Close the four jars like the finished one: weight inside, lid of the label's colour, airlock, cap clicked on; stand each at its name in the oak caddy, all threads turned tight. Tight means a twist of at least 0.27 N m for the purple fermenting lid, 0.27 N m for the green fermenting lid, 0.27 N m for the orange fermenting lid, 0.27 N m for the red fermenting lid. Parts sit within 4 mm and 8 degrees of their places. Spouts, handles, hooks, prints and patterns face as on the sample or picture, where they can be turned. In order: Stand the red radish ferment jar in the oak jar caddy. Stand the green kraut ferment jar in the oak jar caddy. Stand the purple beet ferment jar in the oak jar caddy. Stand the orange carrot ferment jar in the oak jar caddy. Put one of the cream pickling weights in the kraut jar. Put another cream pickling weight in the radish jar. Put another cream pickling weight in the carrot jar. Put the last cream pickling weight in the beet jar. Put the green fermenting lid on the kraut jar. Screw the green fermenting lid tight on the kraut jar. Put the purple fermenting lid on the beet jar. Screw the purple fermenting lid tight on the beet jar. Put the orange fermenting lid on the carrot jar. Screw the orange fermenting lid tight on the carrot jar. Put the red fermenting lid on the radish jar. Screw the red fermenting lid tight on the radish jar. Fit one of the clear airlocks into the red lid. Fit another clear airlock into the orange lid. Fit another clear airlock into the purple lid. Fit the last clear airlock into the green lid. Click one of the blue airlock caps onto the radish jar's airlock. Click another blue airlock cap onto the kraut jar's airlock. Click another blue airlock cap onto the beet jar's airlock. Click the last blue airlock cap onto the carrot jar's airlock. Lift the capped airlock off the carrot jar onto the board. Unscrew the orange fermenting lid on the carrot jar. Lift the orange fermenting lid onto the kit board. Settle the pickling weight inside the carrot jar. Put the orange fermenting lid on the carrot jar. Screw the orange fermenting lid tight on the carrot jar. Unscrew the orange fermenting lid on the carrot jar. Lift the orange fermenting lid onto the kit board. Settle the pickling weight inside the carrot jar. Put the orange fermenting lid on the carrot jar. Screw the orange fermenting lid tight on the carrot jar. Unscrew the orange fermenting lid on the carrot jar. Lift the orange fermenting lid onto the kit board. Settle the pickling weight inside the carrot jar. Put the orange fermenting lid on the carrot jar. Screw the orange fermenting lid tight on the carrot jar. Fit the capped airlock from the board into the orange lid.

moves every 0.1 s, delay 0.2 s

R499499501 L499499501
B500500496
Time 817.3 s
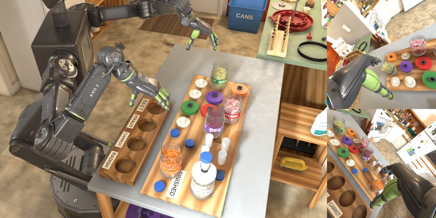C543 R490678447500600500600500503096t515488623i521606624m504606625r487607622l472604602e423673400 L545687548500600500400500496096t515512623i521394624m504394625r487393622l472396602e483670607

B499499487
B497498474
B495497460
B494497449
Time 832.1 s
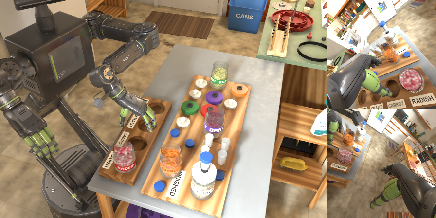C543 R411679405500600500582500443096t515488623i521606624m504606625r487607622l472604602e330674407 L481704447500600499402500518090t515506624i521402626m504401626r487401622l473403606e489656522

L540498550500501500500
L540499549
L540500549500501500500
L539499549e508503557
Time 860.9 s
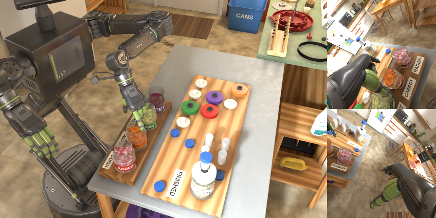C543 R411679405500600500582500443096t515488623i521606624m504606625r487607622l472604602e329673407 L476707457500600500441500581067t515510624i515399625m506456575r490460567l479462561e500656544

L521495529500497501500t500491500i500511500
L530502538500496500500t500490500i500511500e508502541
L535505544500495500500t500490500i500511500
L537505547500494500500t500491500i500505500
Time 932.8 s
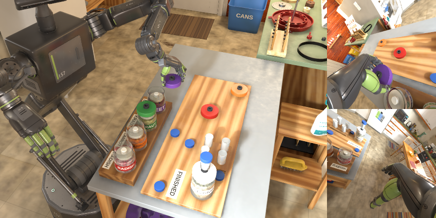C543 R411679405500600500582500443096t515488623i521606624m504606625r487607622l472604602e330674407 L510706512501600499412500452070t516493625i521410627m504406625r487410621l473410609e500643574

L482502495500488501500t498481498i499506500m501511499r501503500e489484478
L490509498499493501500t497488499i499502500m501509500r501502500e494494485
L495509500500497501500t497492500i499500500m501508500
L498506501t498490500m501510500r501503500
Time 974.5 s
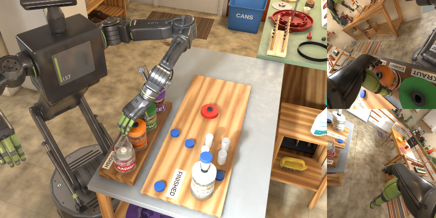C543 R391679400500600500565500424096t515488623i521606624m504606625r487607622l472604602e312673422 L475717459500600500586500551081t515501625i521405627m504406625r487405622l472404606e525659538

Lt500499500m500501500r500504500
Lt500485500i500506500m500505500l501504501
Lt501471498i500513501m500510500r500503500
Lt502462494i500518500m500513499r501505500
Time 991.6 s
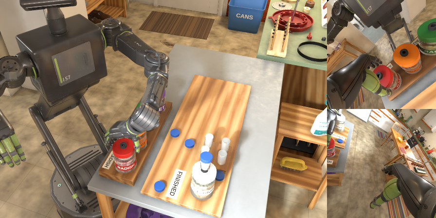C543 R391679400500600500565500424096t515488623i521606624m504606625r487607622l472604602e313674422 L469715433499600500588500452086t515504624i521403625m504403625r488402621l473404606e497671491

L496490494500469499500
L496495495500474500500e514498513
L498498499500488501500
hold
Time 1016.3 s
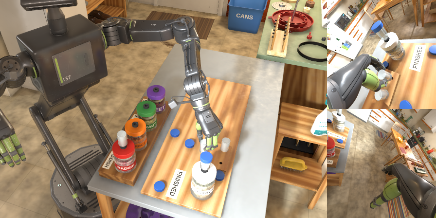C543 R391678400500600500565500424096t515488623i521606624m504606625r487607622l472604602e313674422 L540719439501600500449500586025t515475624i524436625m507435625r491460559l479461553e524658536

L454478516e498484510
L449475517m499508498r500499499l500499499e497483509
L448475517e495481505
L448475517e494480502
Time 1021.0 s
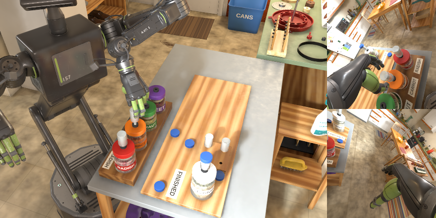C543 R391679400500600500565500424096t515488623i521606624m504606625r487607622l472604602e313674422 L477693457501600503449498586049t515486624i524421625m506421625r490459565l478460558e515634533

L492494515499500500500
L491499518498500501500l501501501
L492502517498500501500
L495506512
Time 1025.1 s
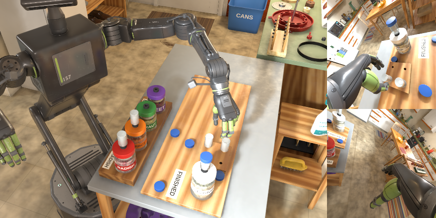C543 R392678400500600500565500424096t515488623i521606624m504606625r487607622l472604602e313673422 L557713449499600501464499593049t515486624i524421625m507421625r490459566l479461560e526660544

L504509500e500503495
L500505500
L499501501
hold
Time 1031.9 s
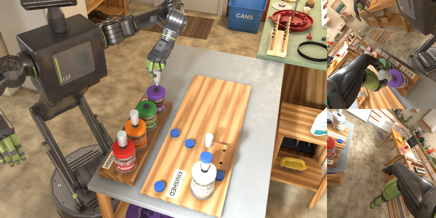C543 R391678400500600500565500424096t515488623i521606624m504606625r487607622l472604602e313674422 L496692510500600500564500577025t514474624i524435625m506434625r490457556l478458551e514667597

L496506495502500497500
L496509496
L498509499
L500509500
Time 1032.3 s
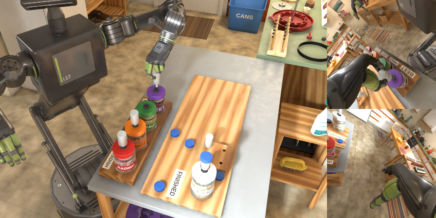C543 R391678400500600500565500424096t515488623i521606624m504606625r487607622l472604602e313674422 L495694509503600502564497577025t514474624i524435625m506434625r490457556l478458551e515666596

L500508501
L500504501
hold
L501501500
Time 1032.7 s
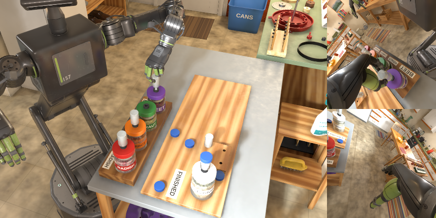C543 R391678400500600500565500424096t515488623i521606624m504606625r487607622l472604602e313674422 L495697509502600501563497577025t514474624i524435625m506434625r490457556l478458551e515667596

hold
Lt501488497i499505499m500506498
Lt500496499i500502499m500502499
L501498501t500501500i500499500m500499500
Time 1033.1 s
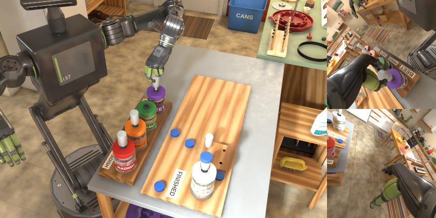C543 R391678400500600500565500424096t515488623i521606624m504606625r487607622l472604602e313674422 L495697508503600501564497577025t514474624i524435625m506434625r490457556l478458551e515667596

L501491501t500503500i500497500m500497500
L500484500t500505500i500495500m500495500
L499481500t501511500i500487500m500488500r500500503l500502504
L500483501t501508500i500489500m500490500r500501504l500501503
L505489506i500493500m500494500r500502507l501502506
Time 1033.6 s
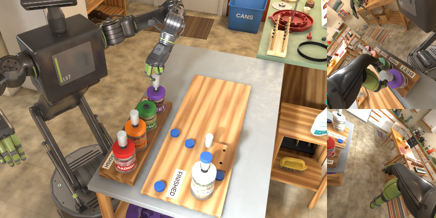C543 R391678400500600500565500424096t515488623i521606624m504606625r487607622l472604602e313674422 L495694509503600501563497577032t514478624i524432625m506431625r490457556l478458551e515666595

L511494512499500501500l500500503
L513499515499500502500r500499503l500500503
L512503514499500502500r500500502l500500502
L508506508r500500502
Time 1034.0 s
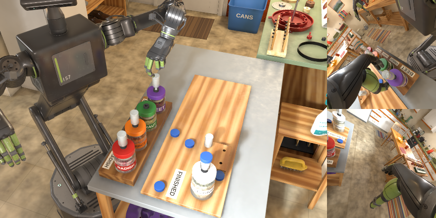C543 R391678400500600500565500424096t515488623i521606624m504606625r487607622l472604602e313674422 L497689511502600501564498577049t515485624i524421625m506421625r490459563l478460557e514666597

L503508503
L500510501r500501501l501500501
L500511500
L501512501
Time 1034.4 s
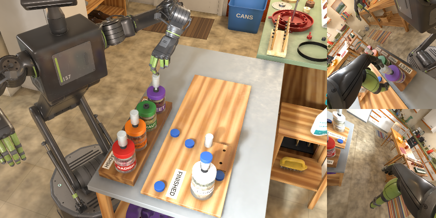C543 R391678400500600500565500424096t515488623i521606624m504606625r487607622l472604602e313674422 L500692515500600500564500577050t515486624i524421625m506421625r490459565l478460558e512668601

L501515501l500501501
L501517501
L502517500
L502515501i500499501
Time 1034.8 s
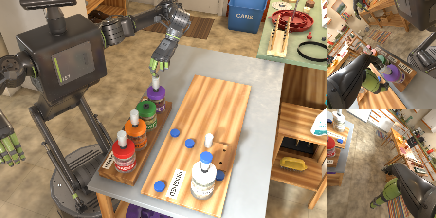C543 R391678400500600500565500424096t515488623i521606624m504606625r487607622l472604602e313674422 L500695515500600499564501577049t515486624i524422625m506422625r490460566l479461559e511669602

hold
Li500498502m500497502
Li500497502m500496502
hold
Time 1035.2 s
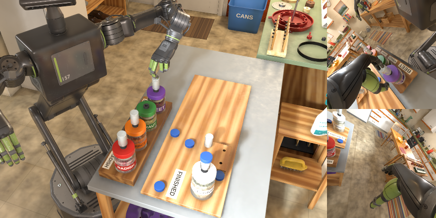C543 R391678401500600500565500424096t515488623i521606624m504606625r487607622l472604602e313674422 L500696515499600497563503577048t515486624i524423624m506423624r490460566l479461560e510670603

L503516501m500495502
Li499496502
hold
Lm500495502
Li500496502m500495502
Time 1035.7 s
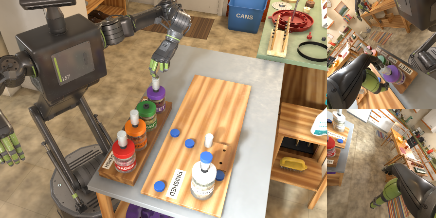C543 R391678401500600500565500424096t515488623i521606624m504606625r487607622l472604602e313674422 L500696515498600496563504577048t515486624i524423625m506423625r490460566l479461560e510670603

Lm500494502
L502516500i500495501
L502511500
L502504500
L502498500
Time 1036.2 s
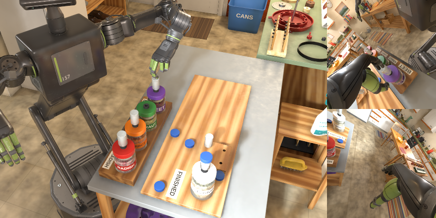C543 R391678401500600500565500424096t515488623i521606624m504606625r487607622l472604602e313674422 L500696515498600497563504577050t515486624i524421626m506421625r490460566l479461560e510670603

L501493500
L501485497501498498500i500500499m500499501
L503480494501497499500i500503499m500503499
L509488488501494500500i500503499m500504498
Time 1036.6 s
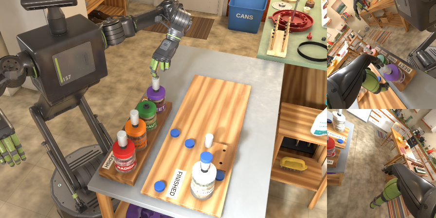C543 R391678400500600500565500424096t515488623i521606624m504606625r487607622l472604602e313674422 L501694515500600499563501577054t515486624i524418627m506417627r490460566l479461560e511669602

L515499481500490500500
L520509473500487500500i500501500
L525513467500484500500
L528515463500482500500
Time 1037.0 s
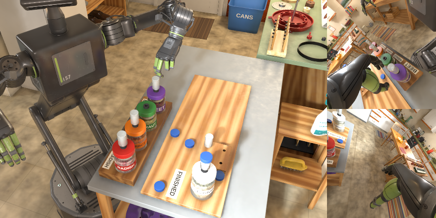C543 R391678400500600500565500424096t515488623i521606624m504606625r487607622l472604602e313674422 L505690508500600500554500584050t515486624i524421625m506421625r490460566l479461560e514667597

L529516461499481500500
L528516461499481499500e511496475
L529516461499480499500e510494475
L529515461499480499500
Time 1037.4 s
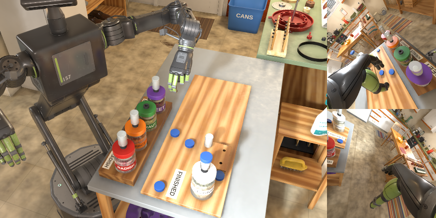C543 R391678400500600500565500424096t515488623i521606624m504606625r487607622l472604602e313674422 L517697492499600500530500595050t515486624i524421625m506421625r490460566l479461560e519666588

L529516461499481499500
L529516461499481499500
L529516461499481500500
L528515462499481500500
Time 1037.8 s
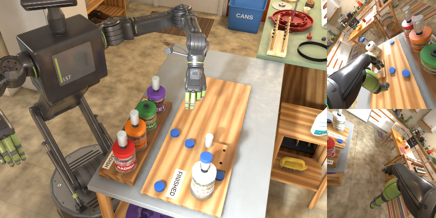C543 R391678400500600500565500424096t515488623i521606624m504606625r487607622l472604602e313674422 L530705475500600500502500600050t515486624i524421625m506421625r490460566l479461560e524664575

L527516463500481499500e504497463
L523514469500484499500
L518512476499487499500
L512513485499491499500
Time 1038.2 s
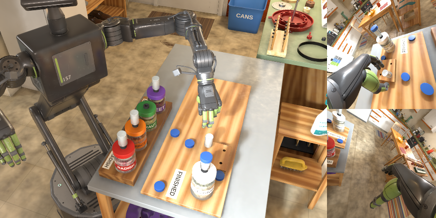C543 R391678400500600500565500424096t515488623i521606624m504606625r487607622l472604602e313674422 L542712459500600501475499597050t515486624i524421625m506421625r490460566l479461560e527664559

L507513493499495499500
L503510498
L501506500
hold
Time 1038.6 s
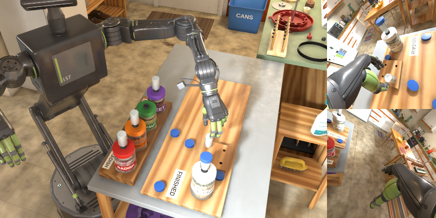C543 R391678400500600500565500424096t515488623i521606624m504606625r487607622l472604602e313674422 L547718453500600500464500593050t515486624i524421625m506421625r490460566l479461560e527666551

hold
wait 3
L499498502
hold
hold
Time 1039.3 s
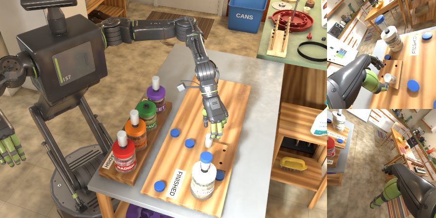C543 R391678400500600500565500424096t515488623i521606624m504606625r487607622l472604602e313674422 L547719453501600500464500593050t515486624i524421625m506421625r490460566l479461560e527666551

hold
L501506503
L502513505
L501518504
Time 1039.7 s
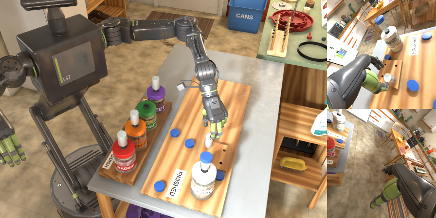C543 R391678400500600500565500424096t515488623i521606624m504606625r487607622l472604602e313674422 L547718453501600500464500593050t515486624i524421625m506421625r490460566l479461560e527666551

L501517502
L500516501
L500514501
L499508501
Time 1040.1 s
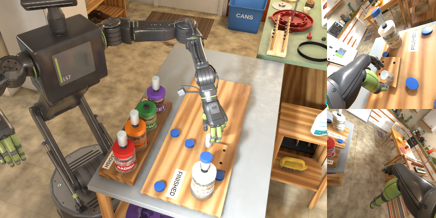C543 R391678400500600500565500424096t515488623i521606624m504606625r487607622l472604602e313674422 L547726454501600500464500593050t515486624i524421625m506421625r490460566l479461560e527669552

hold
hold
hold
Lt500488500i500512500m500512500
hold
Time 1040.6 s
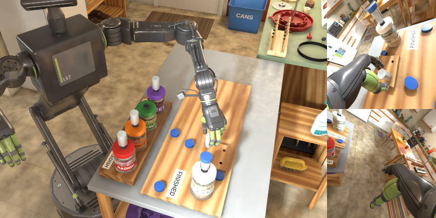C543 R391678400500600500565500424096t515488623i521606624m504606625r487607622l472604602e313674422 L547729454501600500464500593050t515486624i524421625m506421625r490460566l479461560e527671552

Lt500489500i500512500m500512500
Lt500497500m500505500
Lt500500499i500502500m500501500
L500499501t501493498i499503498m500502498r500499499l500499498
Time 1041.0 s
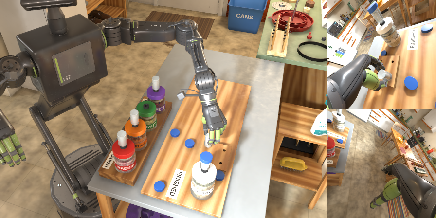C543 R391678400500600500565500424096t515488623i521606624m504606625r487607622l472604602e313674422 L547729454501600500464500593027t515475624i524433626m506433625r490460566l479461560e527670552

Lt501485497i499506498m500505498r500500497l501500497
Lt501484496i499507497m500506497l501499497
L500492501t501484496i499509498m500507498r500500497l501499497e500494498
L500479501m500509497r500500497e500490499
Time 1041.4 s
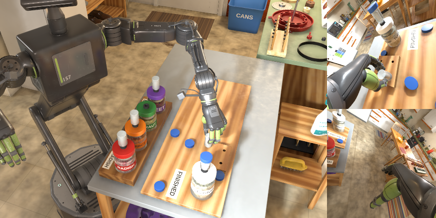C543 R391678400500600500565500424096t515488623i521606624m504606625r487607622l472604602e313674422 L547729454501600500464500593025t515474624i524434625m506433625r490460564l479461558e527670552

L496470503500501500500r500500497l500500498e500489503
Re501501499 L489468506500503500500r500500497l500500498e499487509
L481472511500507500500
L471477516500510500500m499508498r500499497l500499498
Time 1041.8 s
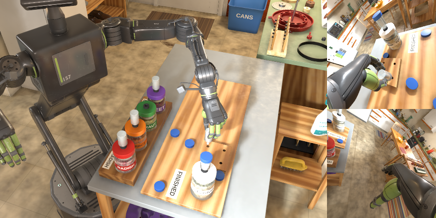C543 R391678400500600500565500424096t515488623i521606624m504606625r487607622l472604602e312673422 L546721455500600500465500594025t515474624i524434625m507434625r490460560l479460555e527667552

L463478520500512500500
L456477523500514500500
L453476524501516500500r499499499l500499498
L453475524501516501500
